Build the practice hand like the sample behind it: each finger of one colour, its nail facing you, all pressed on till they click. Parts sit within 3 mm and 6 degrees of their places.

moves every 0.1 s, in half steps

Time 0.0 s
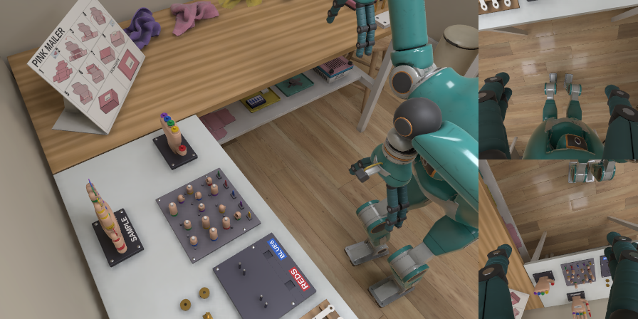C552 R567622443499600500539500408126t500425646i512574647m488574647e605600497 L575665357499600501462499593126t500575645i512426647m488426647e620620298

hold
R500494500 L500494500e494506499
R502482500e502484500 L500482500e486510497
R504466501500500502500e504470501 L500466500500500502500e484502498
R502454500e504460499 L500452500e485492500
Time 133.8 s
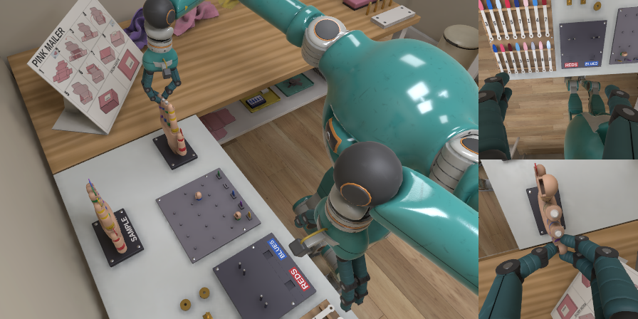C552 R448668439487599489410484460002t500490643i512511646m488508645e496619507 L537640311499600501456499590126t500575645i512426647m488426647e600607277

hold
hold
Rt500524486i500478489m500481490
Rt500509496i500492497m500493497
R499484498t500499500i500501500m500501500
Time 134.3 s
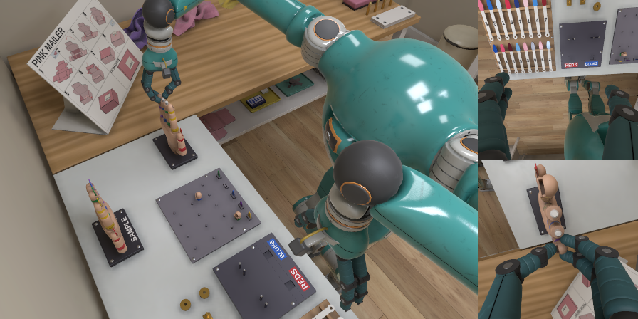C552 R448668439487599490410484460004t500489643i512512646m488509645e496619507 L537640311499600501456499590126t500575645i512426647m488426647e600607277

R500468498499506498500t500498500i500502500m500502500
R503444495497520497500t500498499i500503499m500503499
R511438488495538495500t500498500i500504500m500505500
R526444469494556490500t500496501i500504500m500506501
R540458454493568488500t500496502
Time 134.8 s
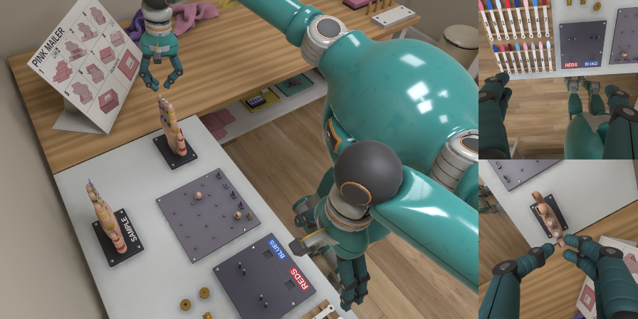C552 R452654434490599489401489493013t500486644i512516646m488514646e494616503 L537640311499600501456499590126t500575645i512426647m488426647e600607277

R547480446493574488500t500496502m500503501e486486474
R549500446493576488500m500502501
R546514448493578488500t500498501
R541522451493578486500
R540526454493578486500
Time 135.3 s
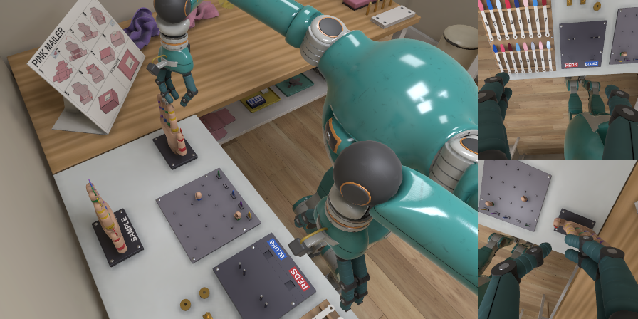C552 R464655421493599488416501554017t500482645i512517646m488517647e490615496 L537640311499600501456499590126t500575645i512426647m488426647e600607277

R539526458493578486500
R537528460493578486500
R535528459495578486500e489498479
R533530461498578485500
R533530461498578485500
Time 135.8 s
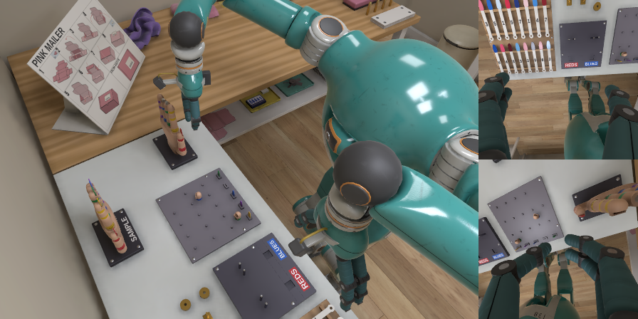C552 R474663410498599487475512596018t500482646i512517646m488517647e487615490 L537640311499600501456499590126t500575645i512426647m488426647e600607277

R532532463498578485500
R532532463498578485500
R532532465498576485500
R532534465500578485500e489500468
R532536463501578486500
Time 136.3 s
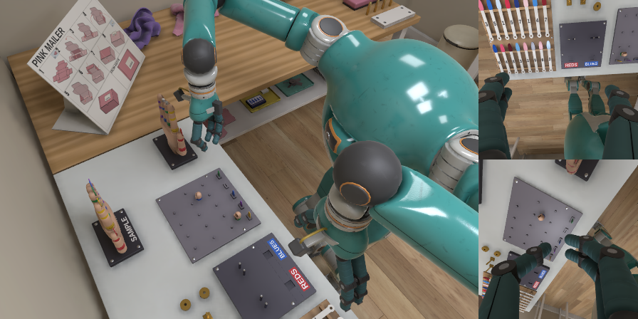C552 R484673398503599485553511584018t500482646i512517646m488517647e483617482 L537640311499600501456499590126t500575645i512426647m488426647e600607277

R534536461501576486500
R534540461500578484500
R532542463502578484500
R534544461502576484500
R537546458502576484500e489512454
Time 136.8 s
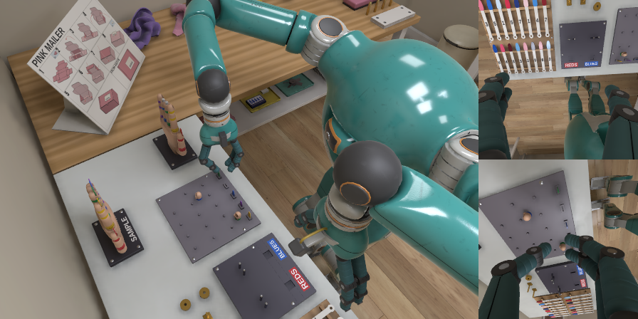C552 R494684387507598483596498528018t500482646i512517646m488517647e479621472 L537640311499600501456499590126t500575645i512426647m488426647e600607277

R538552456504576484500e489512452
R538554456504574484500e490518448
R535552459503562486500
R528552470503546488500
R517538480502530492500
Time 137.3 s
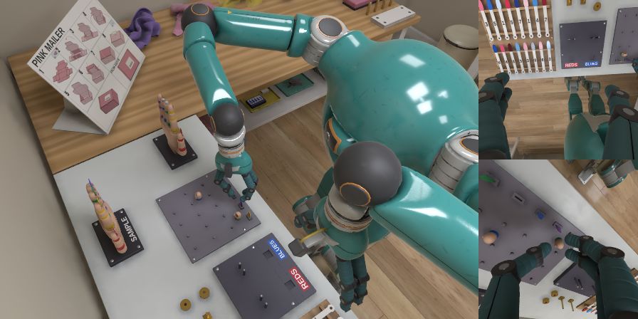C552 R502697377510598482596486475018t500482646i512517646m488517647e477626458 L537640310499600501456499590126t500575645i512426647m488426647e600607277

R508530492501516496500
R503514497
R500504500500502500500
R500500500
hold
R500502500t500501500i500501500
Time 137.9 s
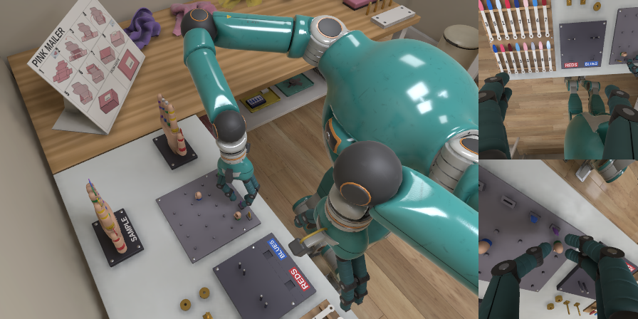C552 R503701376511598482593484468018t500482646i512517646m488517647e477628456 L537640311499600501456499590126t500575645i512426647m488426647e600607277

R501512502500498500500t500507498i500496499m500495499
R503522503t500502500i500498500m500498500
R503526503500498498500t500508497i500494498m500494498
R501524502t500498501i500500501m500501501
R500516500
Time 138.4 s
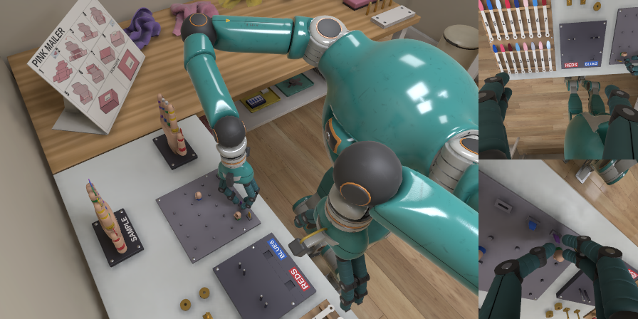C552 R504706377512598483594483469008t500488644i512513645m488513646e476632456 L537640310499600501456499590126t500575645i512426647m488426647e600607277

Rm500502501
hold
hold
Rt500505500i500495500m500495500
hold
Rt500505500i500495500m500495500
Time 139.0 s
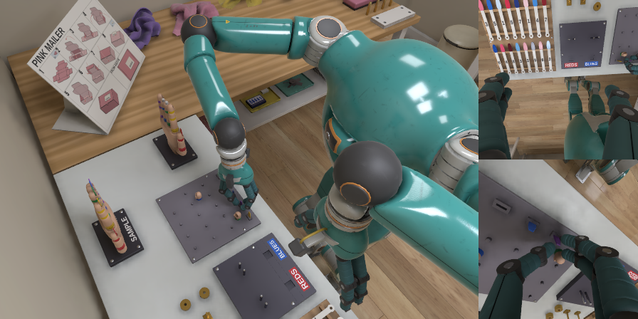C552 R504707377512598483594483469006t500488646i512511647m488511647e476632456 L537640311499600501456499590126t500575645i512426647m488426647e600607277

Rt500505500i500494500m500494500
Rt500505500i500495500m500494500
Rt500505500i500495500
R500494500t500504498i500497498m500497498
R500486500t500508496i500493497m500493497
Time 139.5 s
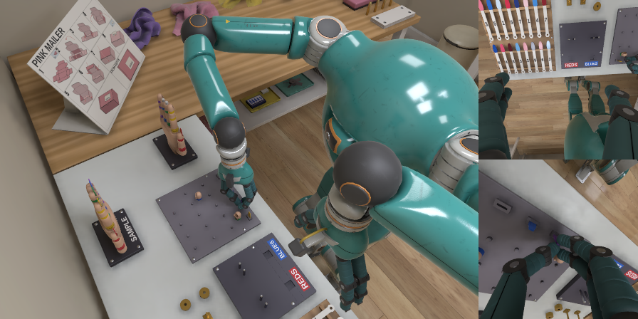C552 R504706377512598483594483469000t500493646i512506647m488505647e476632456 L537640311499600501456499590126t500575645i512426647m488426647e600607277

R498472501t500512493i500490495m500491495
R494454507t500511495i500490496m500491496
R485438517
R474426529500500498500
R463422540503500497500
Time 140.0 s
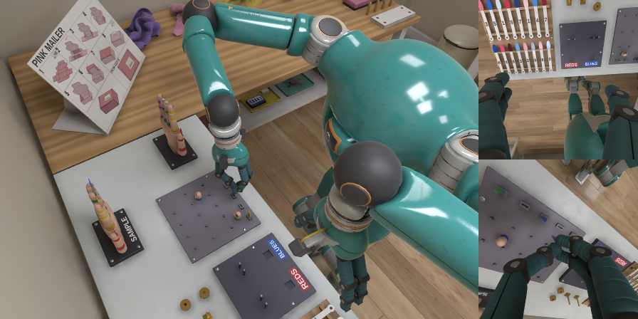C552 R500690381512598483593483469000t500496644i512505646m488502645e477625462 L537640310499600501456499590126t500575645i512426647m488426647e600607277

R454422550503500495500e514460557
R449426555503500495500e515462562
R446430559503500495500
R444434560503500495500
R441440563503502495500
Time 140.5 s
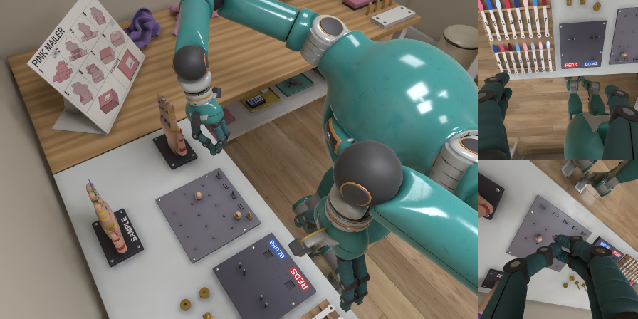C552 R487673396516598485593480468000t500496644i512505646m488502645e482616479 L537640311499600501456499590126t500575645i512426647m488426647e600607277

R438442565503502497500
R440446565503500495500
R438448567503500495500
R435450568505500495500
R435456570505500497500
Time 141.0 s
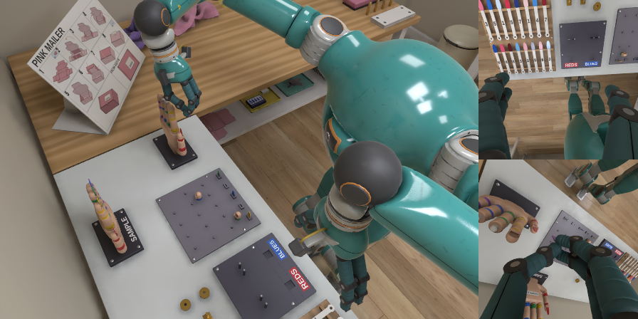C552 R468656416521597488591476467000t500496644i512505646m488502645e487614489 L537640311499600501456499590126t500575645i512426647m488426647e600607277

R434462572503500497500
R432470574503500497500e508492510
R432482574503500497500e505494505
R441500563502500499500
R454522550502500499500
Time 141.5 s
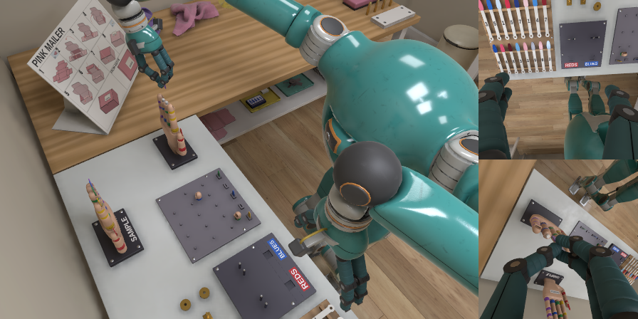C552 R451652435524596489591474467000t500496644i512505646m488502645e488613492 L537640311499600501456499590126t500575645i512426647m488426647e600607277

R471534532
R486534513
R497524503
hold
R500502498
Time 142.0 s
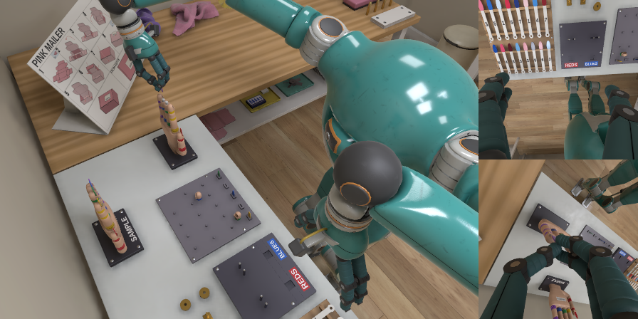C552 R448658438524597490591474467000t500496644i512505646m488502645e488615493 L537640311499600501456499590126t500575645i512426647m488426647e600607277

hold
hold
R498500500
R498502500496500501500
R498504500494498500500i500490496
R498504501494498500500
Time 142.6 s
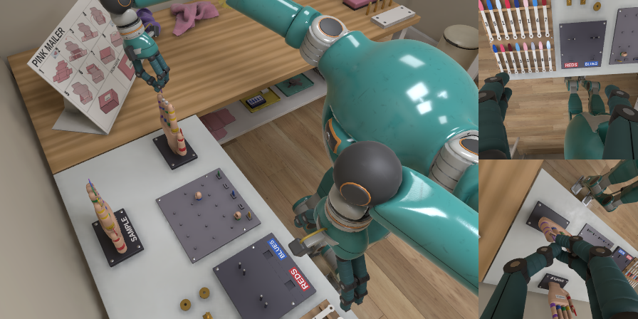C552 R447659438524596487591473468000t500496644i512504646m488502645e488616494 L537640311499600501456499590126t500575645i512426647m488426647e600607277

R498506500496498501500
R500508500
R498508500
R496510499i500490495
R499512498
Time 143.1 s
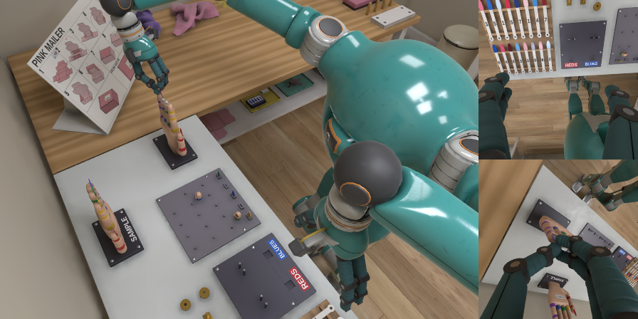C552 R447661438523596486591473469000t500496644i512504646m488502645e488617494 L537640311499600501456499590126t500575645i512426647m488426647e600607277

R500512498
R500510500
R500508502
R500506500
R500504500
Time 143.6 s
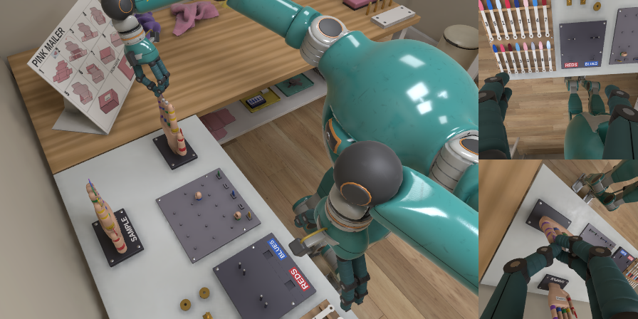C552 R447663438523596486591473469000t500496644i512504646m488502645e488617494 L537640311499600501456499590126t500575645i512426647m488426647e600607277

hold
hold
R498502501500512498500t500518490i500484491m500486493
R496500501500522498500t500529480i500475484m500477486
R496500501500526498500t500531477i500472482m500475484
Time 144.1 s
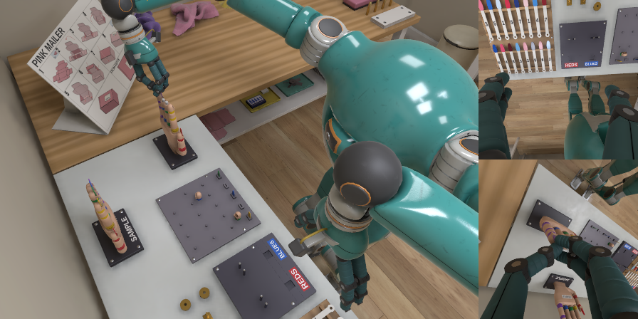C552 R447663438523596484587472460000t500498644i512503645m488500644e489617495 L537640311499600501456499590126t500575645i512426647m488426647e600607277

R494500500500526500500
R494502500500526500500t500529477i500473483
R494502500500524500500t500528478i500473484m500481488
R494508499500516502500t500529477i500473483m500481487
R494512499t500528478
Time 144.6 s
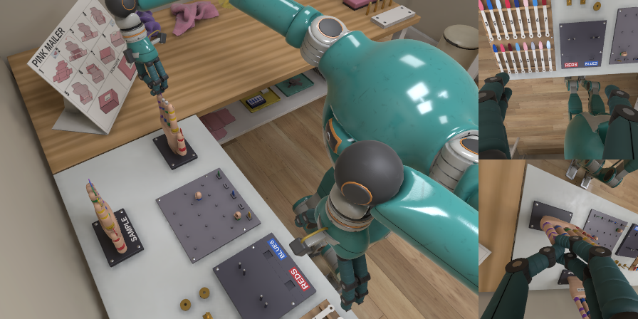C552 R446663438520596480578472444000t500500642i512504645m488496642e490617497 L537640311499600501456499590126t500575645i512426647m488426647e600607277

R494518499
R492522498
R492520498
R493520496
hold
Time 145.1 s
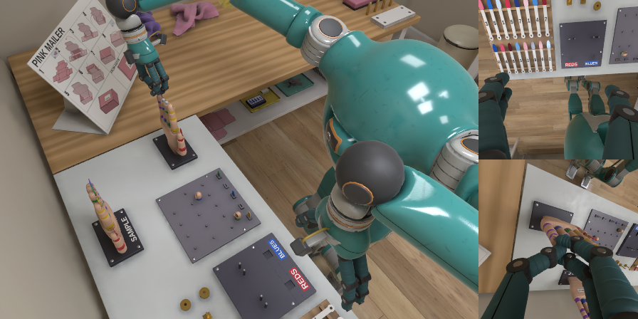C552 R446664438520596480578472444000t500503641i512505645m488494641e490618498 L537640311499600501456499590126t500575645i512426647m488426647e600607277

hold
R495510497
R497502497
R497498497
R497496497
R499496498
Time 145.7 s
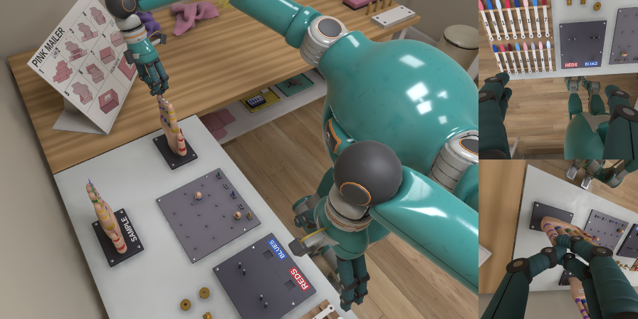C552 R446664438520596480577472443000t500503641i512505645m488494641e490618498 L537640311499600501456499590126t500575645i512426647m488426647e600607277

hold
R497496497
hold
Rt500524481m500484490
Rt500516489i500480489m500492495
R497498497t500497499i500497497m500508502
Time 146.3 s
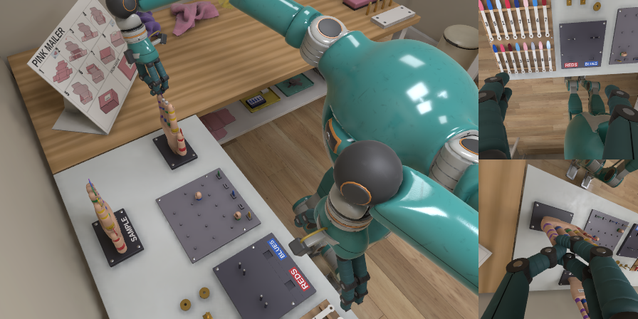C552 R446664438520596480578472443000t500502641i512505645m488494641e490617498 L537640311499600501456499590126t500575645i512426647m488426647e600607277

Rt500483504i500509501m500520505
Rt500482504i500511501m500520505
Rt500483505i500512502
Rt500486505i500510501
R500492498i500506501
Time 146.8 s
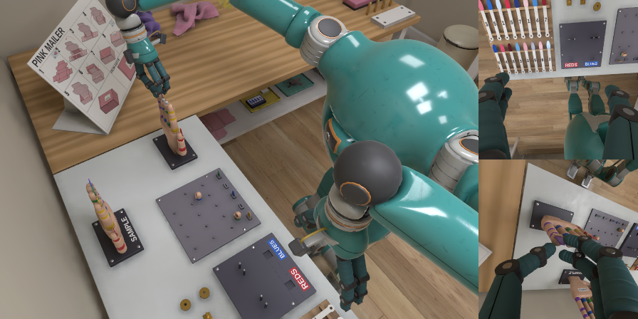C552 R446663438519596480578472443011t500486645i512517647m488511645e490617498 L537640311499600501456499590126t500575645i512426647m488426647e600607277

R500484500i500501500m500504501
R500478500i500497500
R500474500
R500474500
R500480500
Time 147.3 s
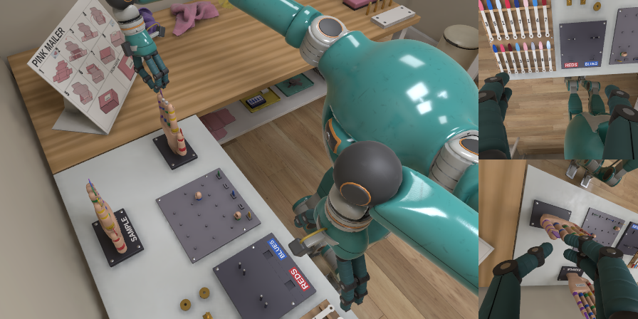C552 R446658438519596480578472444014t500484645i512516647m488515646e490616497 L537640311499600501456499590126t500575645i512426647m488426647e600607277

R500488500
hold
hold
hold
R500488498t500498500i500502500m500503500
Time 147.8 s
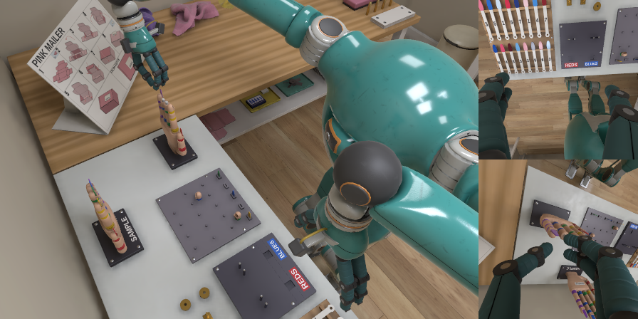C552 R446656438519596480578472444014t500484645i512515647m488515646e490616497 L537640311499600501456499590126t500575645i512426647m488426647e600607277

R501474496e501486494
R509468482501496502500
R519474464503492505500
R531498442505488505500
R539522427506484508500
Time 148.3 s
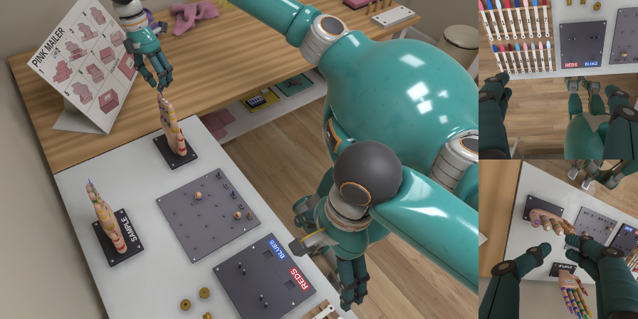C552 R450651431518597483582476447018t500482645i512517647m488517646e489613493 L537640311499600501456499590126t500575645i512426647m488426647e600607277

R540542421508480508500
R539550425508480508500
R535552433506480508500
R534552438506478510500
R534554440508478508500e483506454
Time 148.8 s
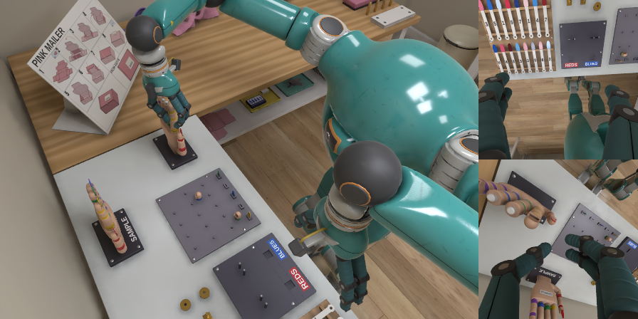C552 R461665410511599494593488465018t500482645i512517647m488517646e484615483 L537640311499600501456499590126t500575645i512426647m488426647e600607277

R531556442508478508500
R529558441508478508500
R529560443511478507500
R530566446511478507500
R530570446509480506500
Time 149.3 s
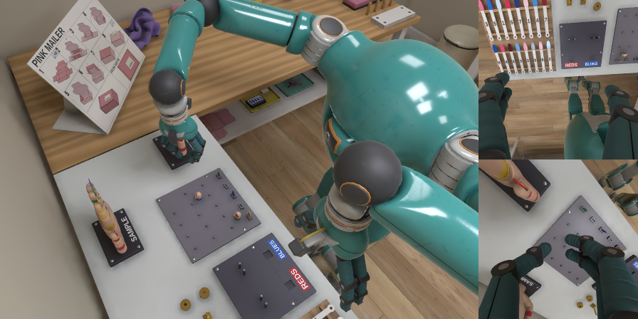C552 R469682394504600505599497484018t500482645i512517647m488517646e479620466 L537640310499600501456499590126t500575645i512426647m488426647e600607277

R527576449509480504500
R524576452509482504500
R519570466505486503500
R512558476503490503500
R505544489e500516477
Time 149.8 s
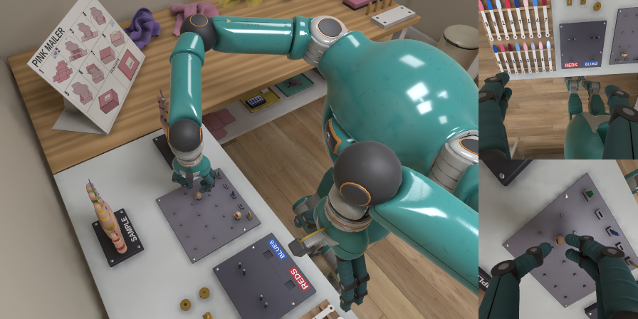C552 R474701384500599512600500497018t500482645i512517647m488517646e477629451 L537640311499600501456499590126t500575645i512426647m488426647e600607277

R503530497500498500500
R502514500500498500500
R500504500
hold
hold
R500512500
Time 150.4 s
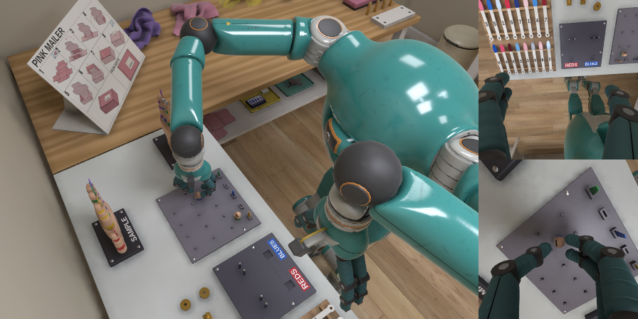C552 R474704384500599512600500498018t500482645i512517647m488517646e477630450 L537640311499600501456499590126t500575645i512426647m488426647e600607277

R498526500
R498530500
R498524500500498502500
R500514500
R502504500500500500500
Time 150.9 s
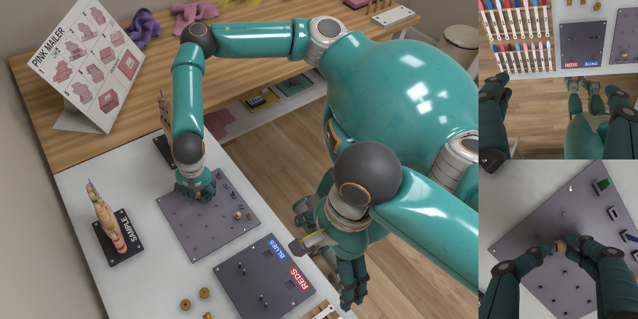C552 R474710384499599512600501499018t500482645i512517647m488517646e476633449 L537640310499600501456499590126t500575645i512426647m488426647e600607277

R500500500
hold
Rt500504500i500496500m500496500
Rt500505500i500495500
Rt500505500i500495500m500495500
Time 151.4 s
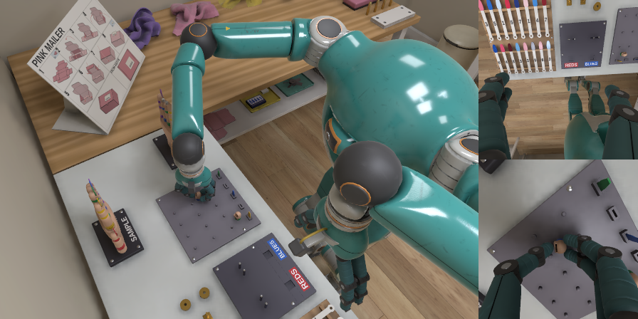C552 R474710384499599512600501498012t500485645i512514647m488515646e476633449 L537640311499600501456499590126t500575645i512426647m488426647e600607277

Rt500505500i500495500m500495500
Rt500501500i500498500m500495500
Rm500499500
Rt500515493i500488495m500490496
Rt500529483i500478489m500480490
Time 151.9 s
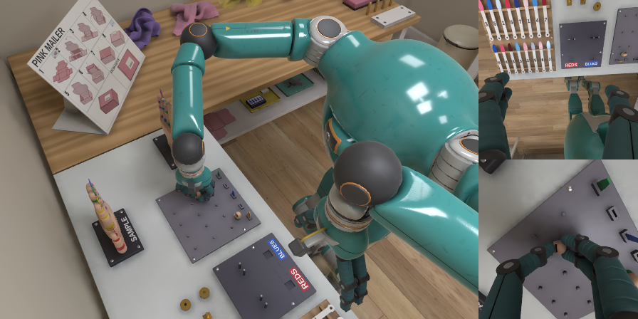C552 R474710384499599512600501498006t500488645i512512647m488511647e476633449 L537640311499600501456499590126t500575645i512426647m488426647e600607277

R500498500t500536475i500471484m500472484
R500486500500498500500t500533477i500471483
R500470502500494500500t500532478i500469483
R499452504499476498500t500531479i500469482
R496440507497456495500
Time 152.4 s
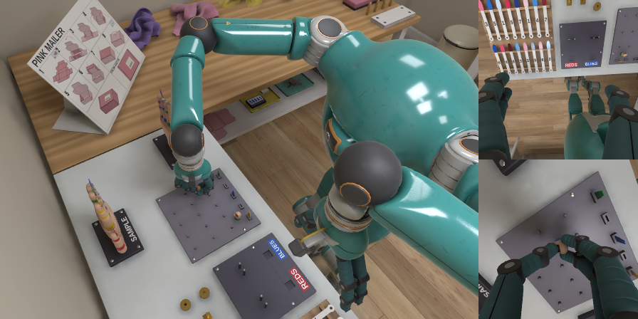C552 R474702385499599511599500512002t500491643i512512647m488509645e477630451 L537640310499600501456499590126t500575645i512426647m488426647e600607277

R493432513496440493500
R491432518496430491500
R490434524496424493500
R489442526496422493500
R487446528495422495500e507474539
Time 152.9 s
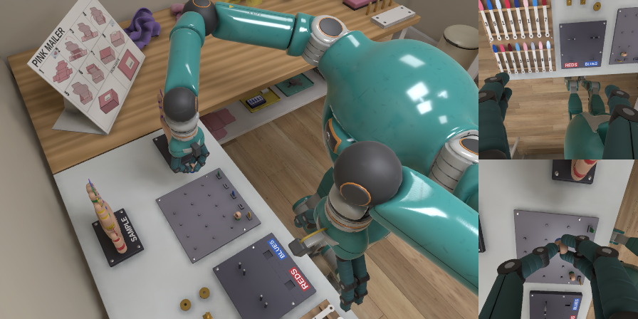C552 R471684390499600506570497572002t500491643i512512647m488509645e477623460 L537640311499600501456499590126t500575645i512426647m488426647e600607277

R486450530495422495500
R488454530495422497500
R488458530497422497500
R486460530497422497500
R484462531496420499500
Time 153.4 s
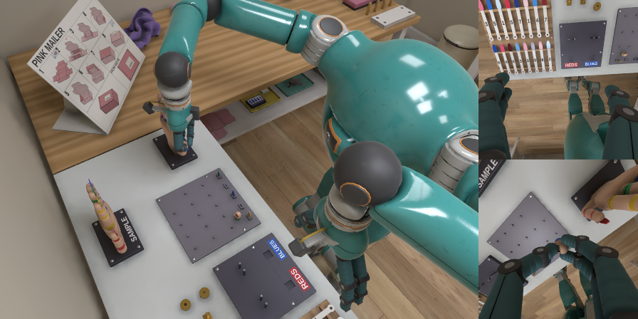C552 R468673398498600501511500599002t500491643i512512647m488509645e479619471 L537640311499600501456499590126t500575645i512426647m488426647e600607277

R483464533496420501500
R485464533496422501500
R485464535496422501500t500530480i500468481e515486539
R485466535497422503500
R483466537497422503500
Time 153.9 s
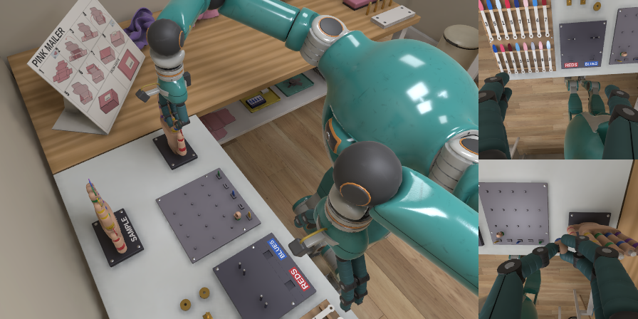C552 R463662408497600494435502576002t500491643i512512647m488509645e483616482 L537640311499600501456499590126t500575645i512426647m488426647e600607277

R482468539497422503500
R481468543497420505500
R481470545496422507500
R478470546496422507500
R477472550496422507500
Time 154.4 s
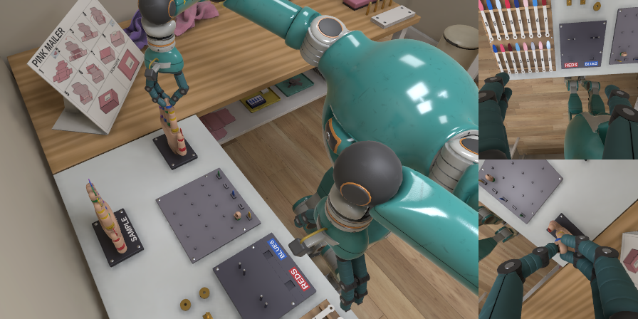C552 R458654420497599488401498513002t500491643i512512647m488509645e487616492 L537640311499600501456499590126t500575645i512426647m488426647e600607277

R473478557496422507500e525494541
R472486561498424510500
R476502556498434510500
R481520545498448508500
R487528526499466506500
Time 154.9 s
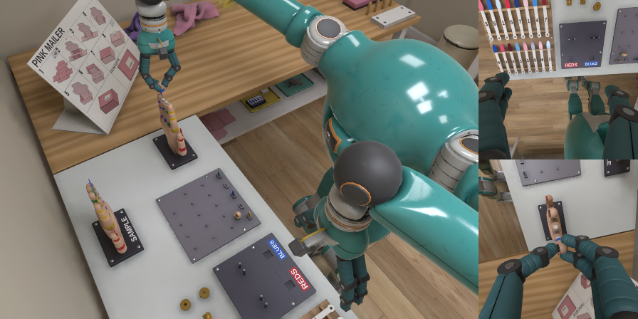C552 R451654434496599484411489455002t500491643i512512647m488509645e493617502 L537640311499600501456499590126t500575645i512426647m488426647e600607277

R496528509499480504500
R500518502
hold
Rt500530481i500467480m500474485
hold
hold
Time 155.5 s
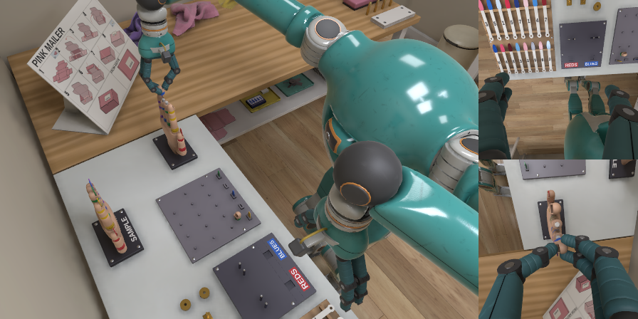C552 R451657435496599484414488450002t500491643i512512647m488509645e494618504 L537640311499600501456499590126t500575645i512426647m488426647e600607277

R500502498
R503502497501502502500
R503504497502504507500
R503504497502506509500
R505506497502506509500
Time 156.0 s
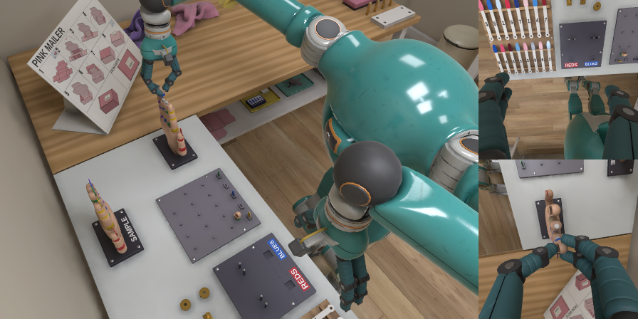C552 R451658434492599485413485453002t500491644i512512646m488509645e495617504 L537640311499600501456499590126t500575645i512426647m488426647e600607277

R503506497502506507500
R500508500503504505500
R500510500
R500512500
R500510500
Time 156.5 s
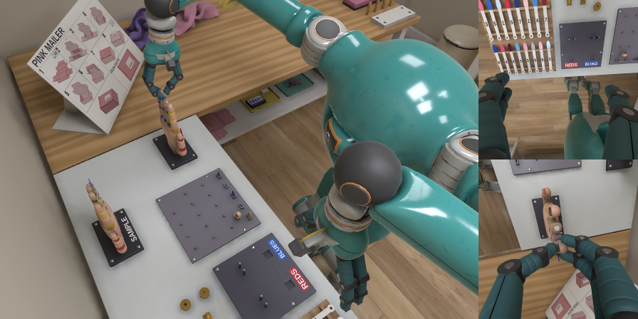C552 R452660434488598487412483455002t500491644i512512646m488509645e495618505 L537640311499600501456499590126t500575645i512426647m488426647e600607277

R500510500
R500510500
hold
hold
Rt500529482i500467479
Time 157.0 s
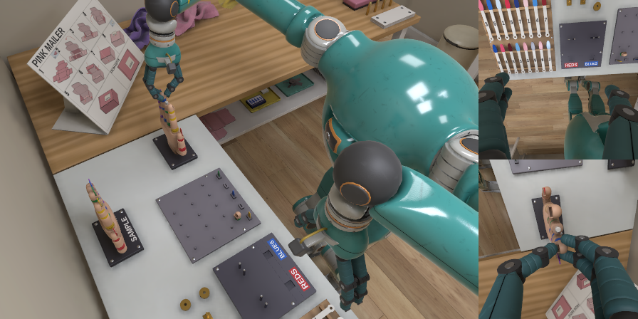C552 R452662434487598487412483455002t500491644i512512646m488509645e495618505 L537640311499600501456499590126t500575645i512426647m488426647e600607277

hold
R500502500
R500510500
R502520500
R502524500
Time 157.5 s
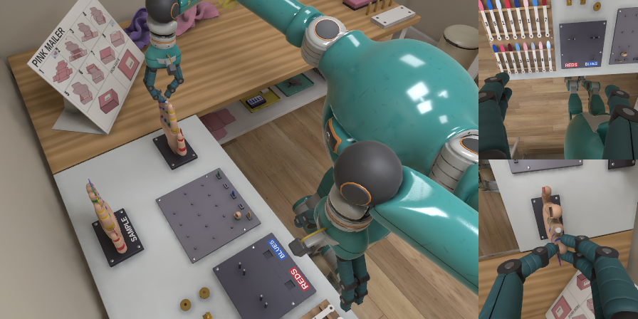C552 R452663434487598487413482455002t500491644i512511646m488509645e495618506 L537640311499600501456499590126t500575645i512426647m488426647e600607277

R500530500
R500532500t500533477i500471484m500475486
R502528499
R500518500
R500508500
